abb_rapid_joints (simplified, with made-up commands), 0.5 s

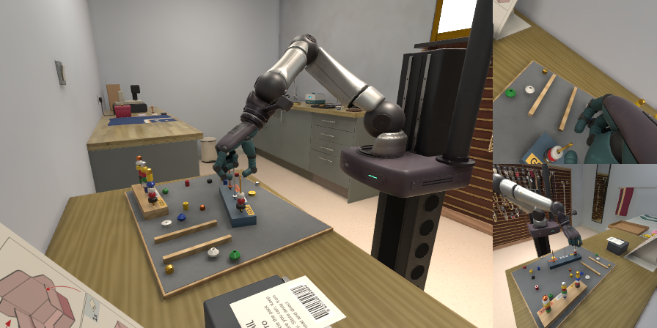R joints 49 51 79 108 -83 41 58, 563 100 115, -2 10 -99, 98 18 0, 15, tips 18 26 107, 18 66 108, 6 44 65, -10 42 58, -22 41 53. Torso joints 659. Base. Camera 704 667 334, -27 -92 -30, -96 29 -2
MoveAbsJ [48.8,50.9,79.5,107.9,-82.7,41.2,57.7], v10, fine, tool0;
g_MoveTo 14.6;
Set_thumb [17.6,25.6,107.3];
Set_index [18.1,66.1,108.2];
Set_middle [6.4,44.2,65.3];
Set_ring [-10.3,41.9,58.2];
Set_little [-21.6,40.6,52.6];
Set_torso [659.1];
Set_base [0.0,0.0,0.0];

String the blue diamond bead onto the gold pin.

MoveAbsJ [35.0,55.0,67.0,90.9,-88.1,47.5,73.1], v200, fine, tool0;
g_MoveTo 22.9;
Set_thumb [15.9,20.7,106.3];
Set_index [16.5,72.7,107.1];
Set_middle [6.4,43.7,73.9];
Set_ring [-10.2,41.5,63.2];
Set_little [-21.6,39.6,57.6];
Set_base [0.0,-0.1,0.0];
